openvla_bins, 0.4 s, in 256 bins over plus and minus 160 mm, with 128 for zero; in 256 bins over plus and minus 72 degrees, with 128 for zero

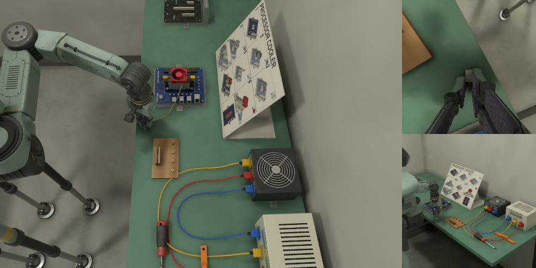R -196 -44 1071, -3 48 88, -88 -43 20, 9. Camera 1745, 3 -48 -87

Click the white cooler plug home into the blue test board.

125 101 127 130 99 76 15
